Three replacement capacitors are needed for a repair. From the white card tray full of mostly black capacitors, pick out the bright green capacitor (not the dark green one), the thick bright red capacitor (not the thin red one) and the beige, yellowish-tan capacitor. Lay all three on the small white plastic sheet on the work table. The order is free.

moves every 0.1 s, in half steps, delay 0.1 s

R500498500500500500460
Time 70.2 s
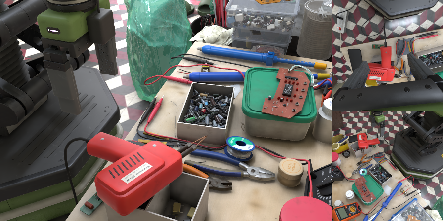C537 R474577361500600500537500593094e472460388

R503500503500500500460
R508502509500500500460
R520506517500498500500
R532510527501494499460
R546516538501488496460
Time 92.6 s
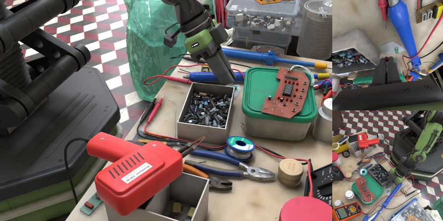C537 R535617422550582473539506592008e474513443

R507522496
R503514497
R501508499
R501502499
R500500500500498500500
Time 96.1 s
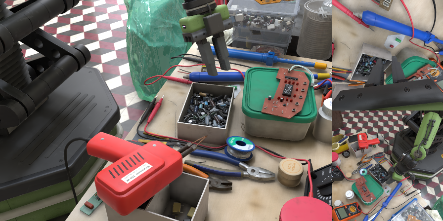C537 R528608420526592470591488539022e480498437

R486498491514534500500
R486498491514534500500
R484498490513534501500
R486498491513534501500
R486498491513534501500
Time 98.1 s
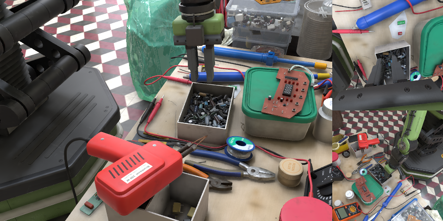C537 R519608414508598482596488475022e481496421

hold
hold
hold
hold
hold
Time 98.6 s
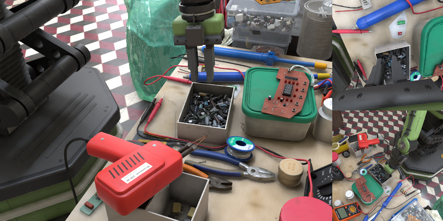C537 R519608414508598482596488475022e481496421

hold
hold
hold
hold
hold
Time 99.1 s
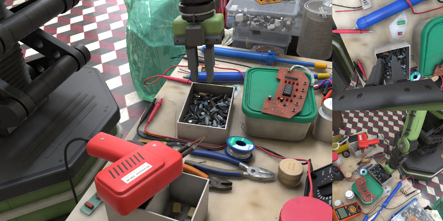C537 R519608414508598482596488475022e481496421

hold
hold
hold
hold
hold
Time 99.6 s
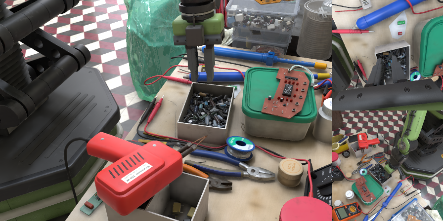C537 R519608414508598482596488475022e481496421

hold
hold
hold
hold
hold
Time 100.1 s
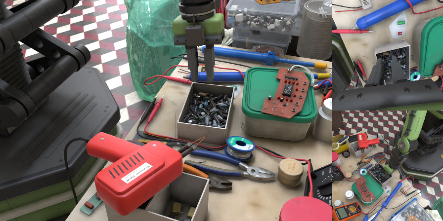C537 R519608414508598482596488475022e481496421

R499504499494502503500
R499510496487502507500
R497516494479502510500
R497518494476504510500
R499522496483504506500
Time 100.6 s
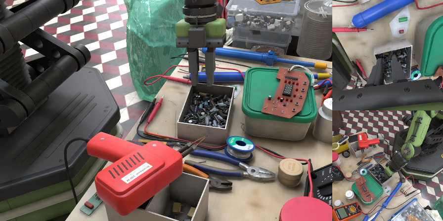C537 R519612413501595470596491474022e477507432

R500522497e472558525
R499520496e480538506
R500514497e484530501
R499510499e487522499
R499506499e493512499
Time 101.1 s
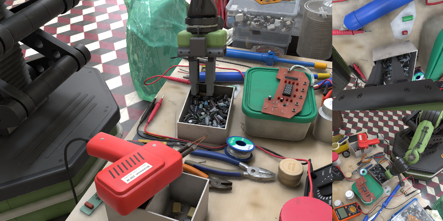C537 R519617413500594467596491474022e472518435

Re496506499
hold
hold
R500496500500498500489
hold
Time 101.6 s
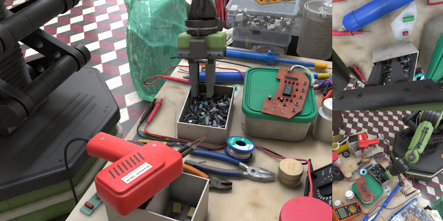C537 R519617413500594467596491474022e471519435

R497498500500500500500
R497498500
hold
hold
R499496499500500500494
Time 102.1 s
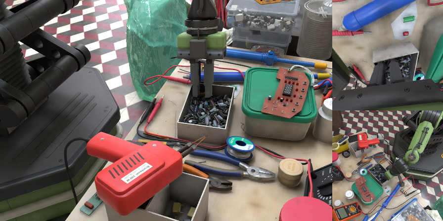C537 R519618413500594467596491474015e471519435

hold
hold
R499492501
R499486501e517472500
R500478503e525454500
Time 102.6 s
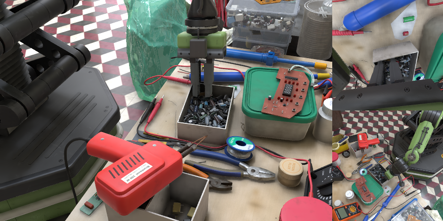C537 R519616413500594467596491474015e473516435

R499470504e527448502
R497466506
R499466504
R499474504
R499482501
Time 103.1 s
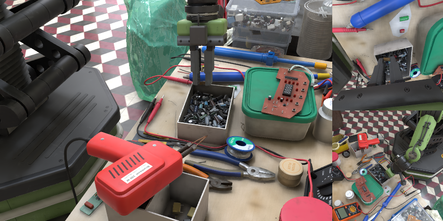C537 R519609414500594467596491474015e479504435

R497490500
hold
R500496500
hold
hold
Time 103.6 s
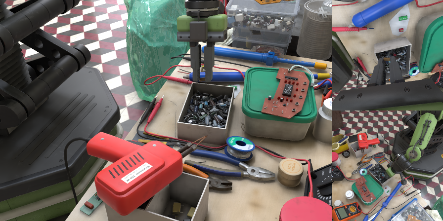C537 R519608414500594467596491474015e479503435

hold
hold
R504496504499494499500
R508496511497486500500
R511496514496476499500
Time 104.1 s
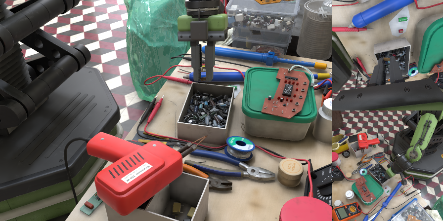C537 R520608415502594466597491479015e479503437

R510498513492468497500
R510496510490464496500
R508496511492462497500
R508496509492462497500
R508496509490462499500
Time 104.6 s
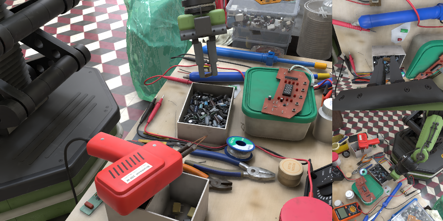C537 R523608418516591462599488511015e479501442

R508496509490462499500
R508496511492462497500
R507496510492462497500
R507496510492462497500
R508498509492464497500
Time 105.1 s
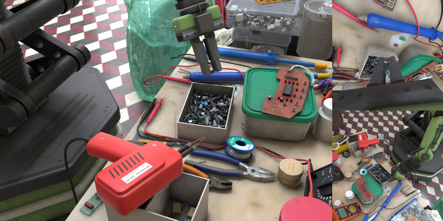C537 R525608421531587462588489545015e478499447

R508500509492464497500
R508500509490462499500
R508500509490462499500
R508502509492462497500
R508504506492462497500
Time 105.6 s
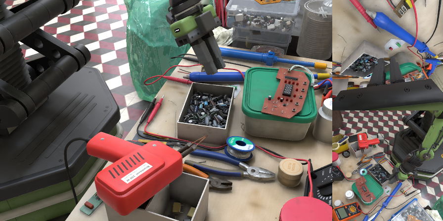C537 R528609423544584468568492573015e477500451

R507504504492462497500
R507506504492462497500
R507508504492462497500e490520507
R506510503492464497500e489522506
R507514501492464497500e489530500
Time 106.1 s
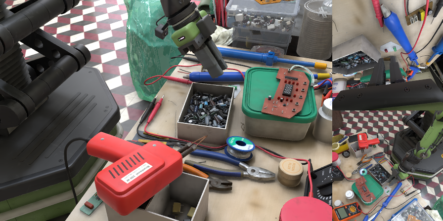C537 R530611424555580478539498592015e475505452

R508520500492468497500e487536493
R510528499496480499500
R510532496
R510528496
R507522496
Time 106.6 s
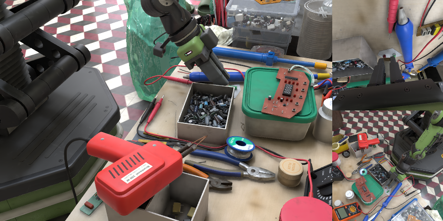C537 R532619424559579485524501597015e472514448

R506514497
R503508497
R500502500
hold
hold
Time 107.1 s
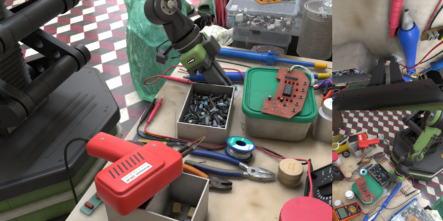C537 R533622424559579484524501597015e470518446

hold
hold
R500498500500500500510
R500498500500500500505
hold
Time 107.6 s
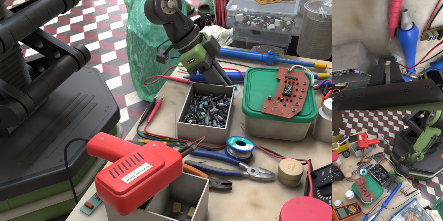C537 R533622424559579484524501597015e470518446

hold
hold
hold
R499494499
R497490500
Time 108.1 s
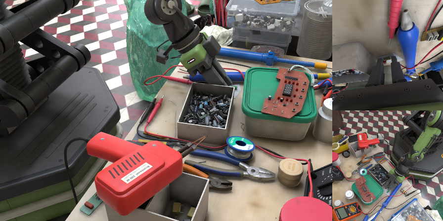C537 R533622424559579484524501597020e470518446

R496482501
R489472503
R486460503500500500540
R482446504500500500540
R475436506500500500540
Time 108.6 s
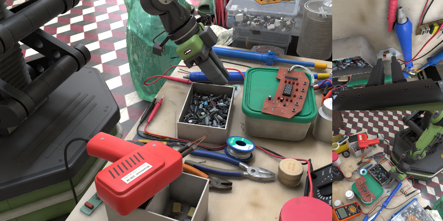C537 R531613424559579484524501597020e474508451

R466428508500500500540
R460428511500502500540
R460438511500502500540e501442538
R466452508500500500540
R476466504500500500533
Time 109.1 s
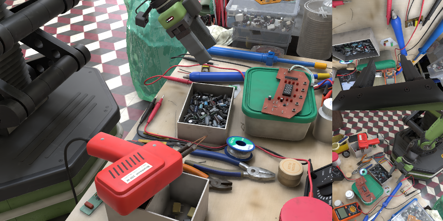C537 R521597427559579484524501597075e476491460

R484478504
hold
R497494500
hold
hold
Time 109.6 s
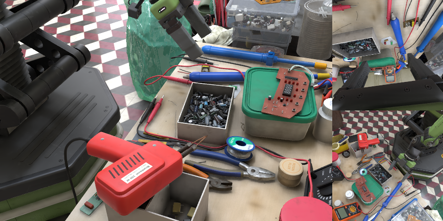C537 R519595428559579484525501597093e476489461

hold
hold
hold
hold
hold
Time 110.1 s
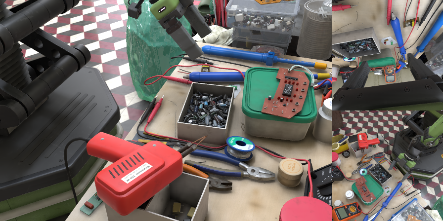C537 R519595427559579484525501597093e476489461

hold
hold
hold
hold
hold
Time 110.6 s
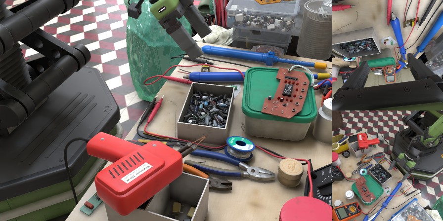C537 R519595427559579484525501597093e476489461

hold
hold
hold
hold
hold
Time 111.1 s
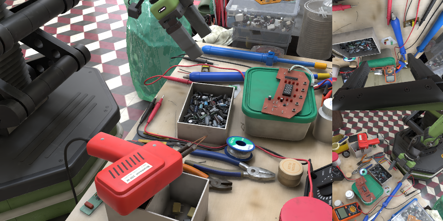C537 R519595427559579484525501597093e476489461

hold
hold
hold
hold
hold
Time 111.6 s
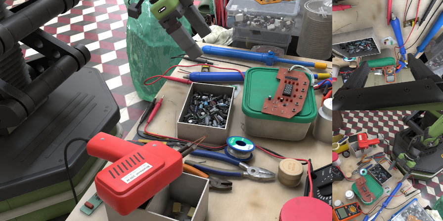C537 R519595427559579484525501597093e476489461

hold
hold
hold
hold
hold
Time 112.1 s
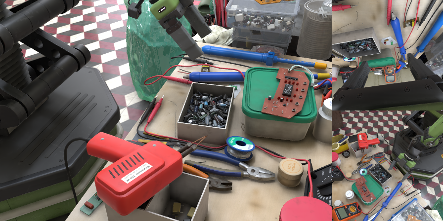C537 R519595427559579484525501597093e476489461

hold
hold
hold
hold
hold
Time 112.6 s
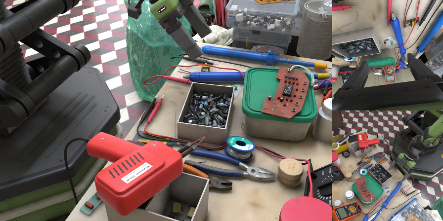C537 R519595427559579484525501597093e476489461

hold
hold
hold
hold
hold
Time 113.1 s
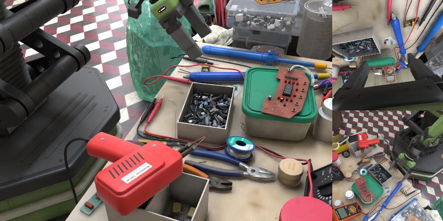C537 R519595427559579484525501597093e476489461

hold
hold
hold
hold
hold
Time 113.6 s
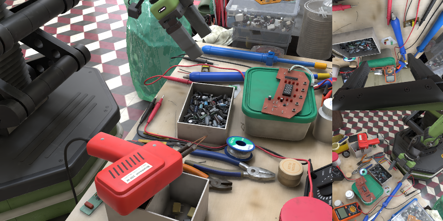C537 R519595427559579484525501597093e476489461

done
